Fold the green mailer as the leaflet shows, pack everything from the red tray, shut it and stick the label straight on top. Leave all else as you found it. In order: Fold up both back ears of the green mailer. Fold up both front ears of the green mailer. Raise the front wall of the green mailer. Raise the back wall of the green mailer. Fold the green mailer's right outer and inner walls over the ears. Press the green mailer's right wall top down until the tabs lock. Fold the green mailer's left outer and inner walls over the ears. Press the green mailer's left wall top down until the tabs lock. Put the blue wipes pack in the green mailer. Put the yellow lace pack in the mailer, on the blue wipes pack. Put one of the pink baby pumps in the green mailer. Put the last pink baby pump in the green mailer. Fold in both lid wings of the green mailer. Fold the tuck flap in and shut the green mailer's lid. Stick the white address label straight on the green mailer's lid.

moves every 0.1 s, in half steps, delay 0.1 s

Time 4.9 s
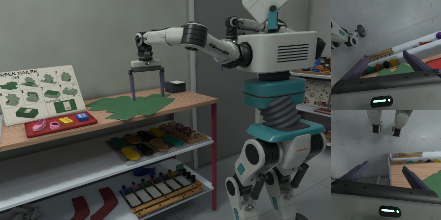C516 R597554635500600500405500468128e669499651 L477569541500600500405500468128e526502484

hold
R500494500 L500494500
R500480500e500482500 L500480500e500482500
R500464500e500464500 L500464500e500464500
R500456500e500456500 L500456500e500456500
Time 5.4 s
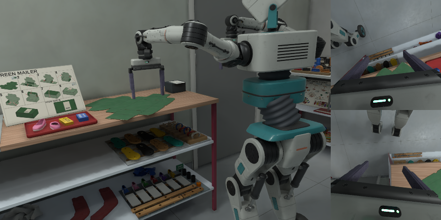C516 R597550635500600500405500468128e669497651 L477566541500600500405500468128e526501484

R500458500e500458500 L500458500e500458500
R500466500e501462502 L500466500e500460500
R500482500e501478502 L500482500e500476500
hold
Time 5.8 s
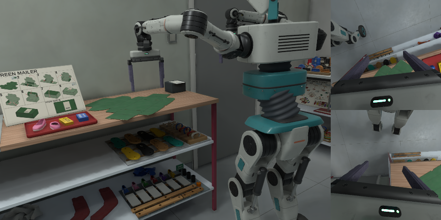C516 R597542635500600500405500468128e669488651 L477558541500600500405500468128e526491484

hold
hold
hold
hold
B500500502
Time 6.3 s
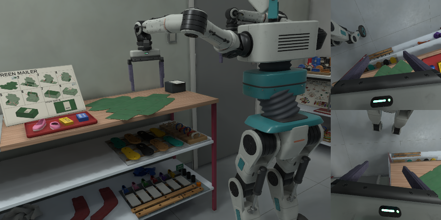C516 R597542635500600500405500468128e669487651 L477558541500600500405500468128e526491484

B500500508
B500500515
B500500522
L499500498 B500500529
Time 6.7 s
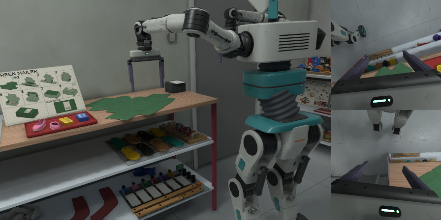C516 R594542634500600500406500465128e667487652 L478558536500600500406500465128e528491482

B500500536
B500500542
L501500497 B500500548
B500500554
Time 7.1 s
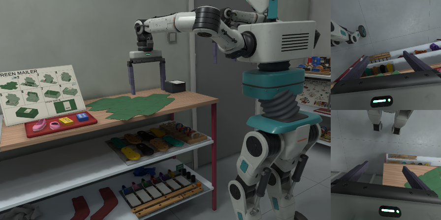C516 R585542629500600500411500454128e656487655 L480558518500600500411500454128e535491471

R499500498 B500500560
B500500564
B500500569
B500500573
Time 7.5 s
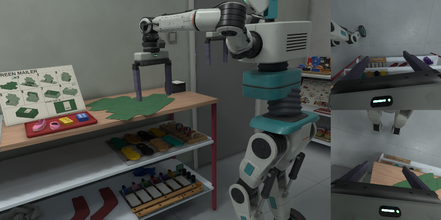C516 R571542618500600500421500439128e637487657 L489558490500600500421500439128e551491455

B500500576
B500500578
R498500501 B500500581
L502500499 B500500583
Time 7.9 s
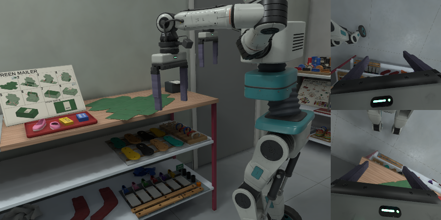C516 R557542602500600500437500422128e612487655 L506558458500600500437500422128e575491438

B500500584
B500500584
B500500583
B500500583
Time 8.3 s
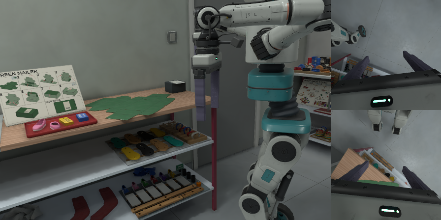C516 R546542580500600500459500409128e586487646 L534558429500600500459500409128e605491427

B500500582
B500500579
B500500576
B500500573
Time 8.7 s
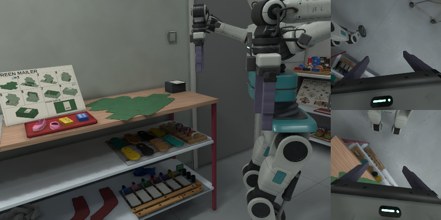C516 R541542558500600500483500402128e564487631 L566558408500600500483500402128e636491424

B500500570
B500500566
B500500561
L498500501 B500500556
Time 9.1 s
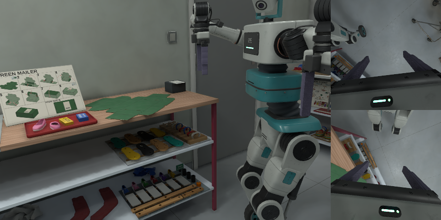C516 R541542538500600500504500400128e548487614 L597558397500600500503500400128e663491427

B500500550
R501500502 B500500544
B500500537
B500500531
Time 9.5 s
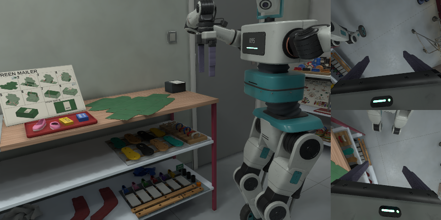C516 R544542525500600500518500402128e539487600 L619558393500600500518500402128e681491433

L497500499 B500500524
B500500517
R498500501 L498500501 B500500510
B501500504
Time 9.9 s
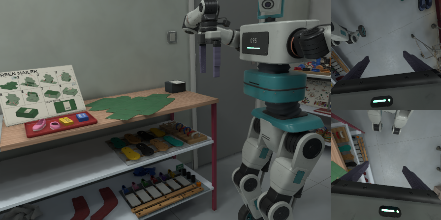C516 R545542519500600500525500403128e535487593 L630558392500600500525500403128e690491437

B507500500
B516500499
B527500500
B537500500
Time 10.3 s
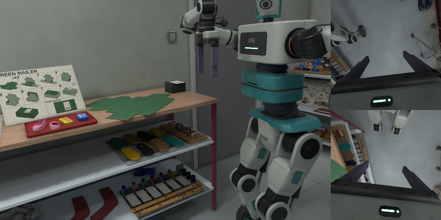C516 R541542518499600500525500403128e532487592 L626558392500600500525500403128e687491436

L497500499 B545500499
B552500499
B559500499
B563500499
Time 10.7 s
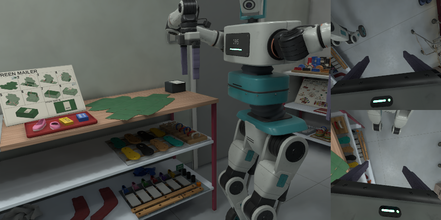C516 R521542513499600500525500403128e514487588 L605558387500600500525500403128e669491432

B566500499
B567500500
B567500500
B566500499
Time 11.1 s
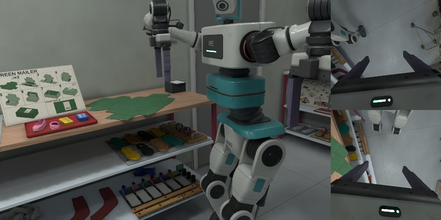C516 R493542506500600500525500403128e486487581 L577558379500600500524500403128e641491424

B563500499
B557500499
B551500499
B543500499
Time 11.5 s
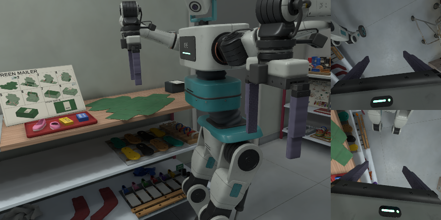C516 R467542500500600500524500403128e460487574 L550558373500600500524500403128e614491418

B535500500
B525500500
B515500500
B506500499
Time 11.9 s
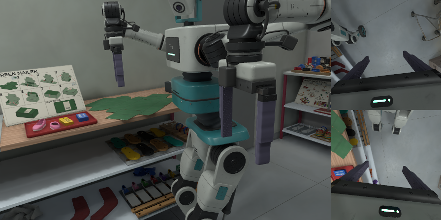C516 R453542497500600500524500403128e444487571 L536558369500600500524500403128e599491414

B501500495
B499500488
B500500479
L498500501 B500500470
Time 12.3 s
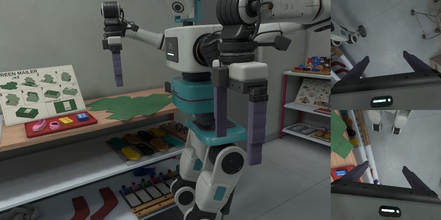C516 R452542499500600500522500402128e444487572 L533558370500600500522500402128e595491412

R499500503 L496500500 B500500462
B500500455
B501500448
B501500442
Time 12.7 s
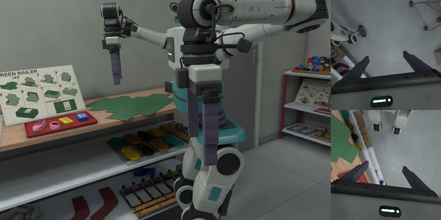C516 R450542510500600500510500400128e449487583 L513558372500600500510500400128e582491407

L498500501 B500500436
B500500431
B500500427
B500500423
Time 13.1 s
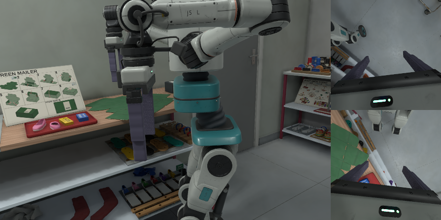C516 R448542529500600500490500401128e462487599 L483558381500600500490500401128e559491401

B500500421
R501500502 B500500419
B500500418
B500500418
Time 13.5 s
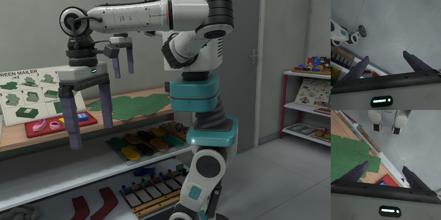C516 R451542551500600500466500406128e481487616 L449558399500600500466500406128e528491401

B500500419
B500500420
B500500423
B500500427
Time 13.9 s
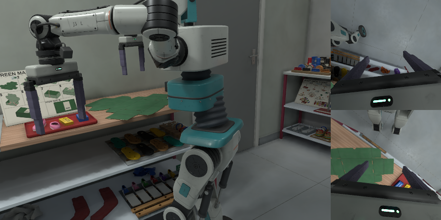C516 R460542572500600500444500417128e505487628 L421558425500600500444500417128e498491408

B500500431
B500500436
B500500442
B500500449
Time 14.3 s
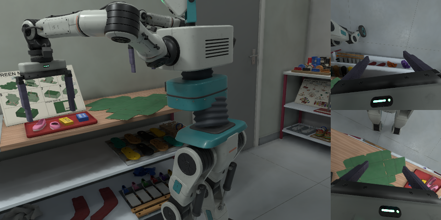C516 R472542588500600500428500430128e528487634 L403558452500600500428500430128e474491420

R499500498 B500500455
B500500463
L501500497 B500500471
B500500479
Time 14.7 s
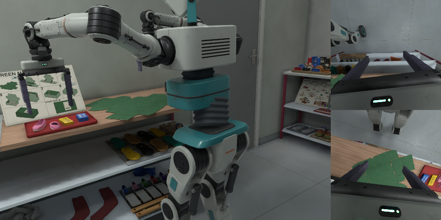C516 R480542596500600500420500440128e543487634 L395558470500600500420500440128e460491430

B500500487
R497500499
hold
hold
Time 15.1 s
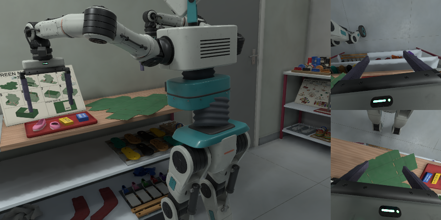C516 R482542598500600500418500442128e547487634 L393558475500600500418500443128e456491433

hold
hold
R497506510501500502460 L502504514500498500460
R493514525503498503460 L506508534501496502460
R489526546506498504460 L511514565501492502460
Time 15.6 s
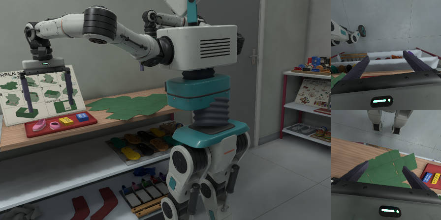C516 R482543599499600501418500442128e547488634 L393558475500600500419500442128e456491433

R483534563507498508460 L514518587503486501500
R478542578510496509460 L516524602503486503460
R476546583512496508460 L517524605503486503460
R477546585513496510460 L518524607503484503460
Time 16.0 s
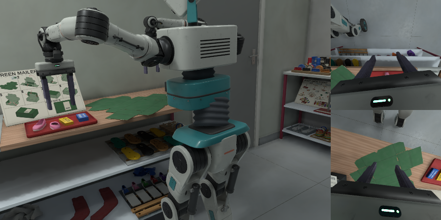C516 R478550612495600506420499441059e550492637 L396562493498600501424499435068e449491437

R477546585511496511460 L515524606503484503460
R477546587511496511500 L518524607503484503472
R477546585513496510500 L518524607503484503500
R477546585513496510500 L517524605505484502500
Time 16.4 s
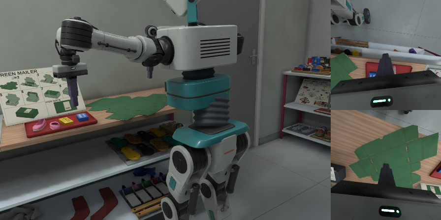C516 R473560630488598514421499438000e554498641 L400567516495600502432498427000e434497446

R474544584511494511500 L517524605505484502500
R477546585512496513500 L517526605503484503500
R477546585513496512500 L518526607503486503500
R477546585513496510500 L516528608503486503500e455582607
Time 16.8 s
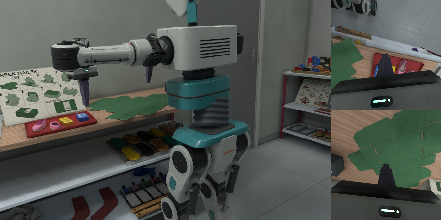C516 R468570649480595522424498435000e557505643 L405573539493600503441499419000e418515462

R477544585511496511500 L517530605503486503500
R477546585511496511500 L517534603503486503500
R477544585513496510500 L518538603503486503500
R476544583513496510500 L518544601503488503500
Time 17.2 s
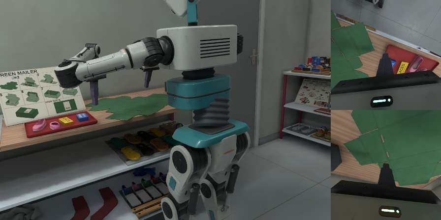C516 R464580668472592529426499433000e557512644 L408579562491599504450499413000e411531486

R476544583511496511500 L516548597503490503500
R478542578511496511500 L516550593503490503500
R479536569511496511500 L515546585503492503500
R484524550507498508500 L511534563503494503500
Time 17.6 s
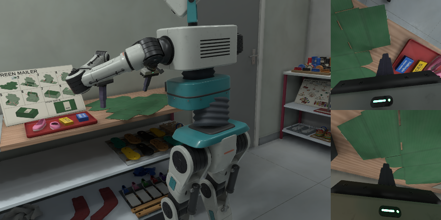C516 R459590686465587535428500430000e554519643 L412589583489599505458500409000e412541507

R489514531506500504500 L506522541
R495506513503500503500 L501512519503498501500
hold
L499500498500500500500
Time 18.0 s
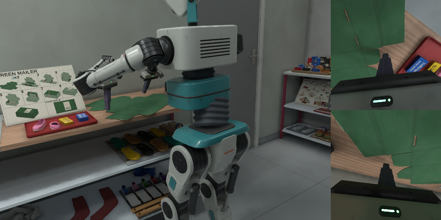C516 R457594694462584538429500430000e551523641 L414595593487599505461500408000e414544516

hold
L500500500
hold
R497498499
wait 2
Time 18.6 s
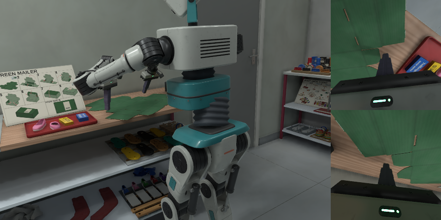C516 R457594694462584539429500430000e552523641 L414595593487599505461500408000e414544516

hold
R498516496 L504516505
R500532494 L508532510
R500534494 L506532510
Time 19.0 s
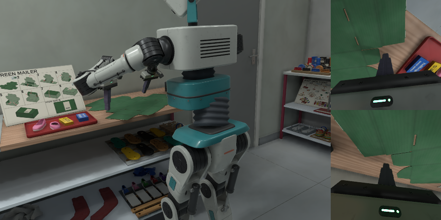C516 R456594693462584539429500430000e551524641 L414596593487599505461500408000e415544516

R500524496501500502500 L503522507
R495512489500500500500 L505512511
R496508484 L507506517
R502508484494498496500 L503506523502504499500
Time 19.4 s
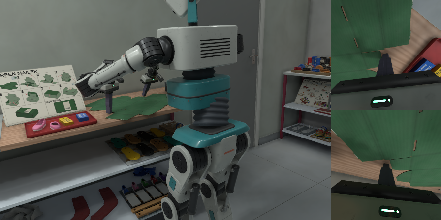C516 R456599693461583539429500430000e551526640 L415601594487599505461499408000e416546518

R514508488491498493500 L496504528504510498500
R534510493487500488500 L487504536504516500500
R553510491482500483500 L478504546504524500500
R568510487478500479500 L474504558504530500500
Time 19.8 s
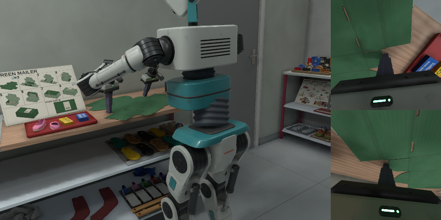C516 R459599690465587535429500429000e551525641 L414601598488599505456499410000e416546521

R575510482476500478500 L474504567504534500500
R575510478475500476500 L475504571504536500500
R573510472476504478500 L480504573504536500500
R566510471479512481500 L485504569503534501500
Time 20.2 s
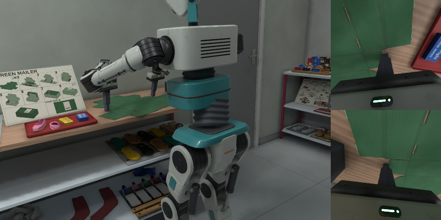C516 R475600687480596521429501430000e556523643 L409601608489599508436499424000e418543529

R557510475483520485500 L491504562503528501500
R541508479488518492500 L498504548504520498500
R529508482493512494500 L502504536504514500500
R515508489497506497500 L504504526
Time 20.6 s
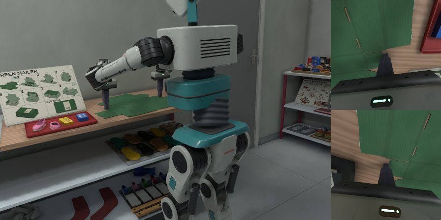C516 R486600683490599513421500438000e560522645 L406601618491599510422499438000e421541538

R504506494 L506502519
R502498495 L508494514
R500486496 L509482511e496488500
R493470494 L510468509
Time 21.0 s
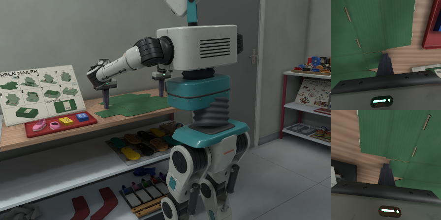C516 R488600682492599513419501441000e562521645 L406600621490599510420498440000e422540540

R487460490 L510462509
R482460488 L513462510
R481466486 L519464514
R483472485 L519472516
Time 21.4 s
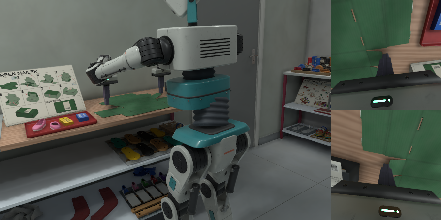C516 R487593681492599512419501441000e562518645 L407593622490599511420499440000e421536541

R487482488497500503500 L515482511503502497500
R501502502492498507500 L497500499505502491500
R517522515490498513500 L481520486509502485500
R523544519489498515500 L478544483513502484500
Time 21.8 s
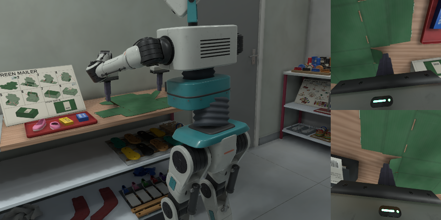C516 R486590680490599510420498440000e562517645 L409590623493599512419501441000e421535541

R518554512489498515500 L481556486512502487500
R509540507493498509500 L491540493
L497514499503500497500
L500500500
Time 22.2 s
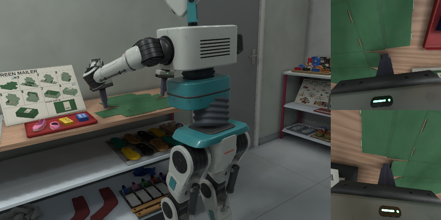C516 R489599683481598503421486440000e569523647 L405599620502598519419513442000e419541534

L499500498500500500500
R499500498 L501500502
R491500489499502503500 L504502509501502497500
R481500480496502506500 L509500516504506494500
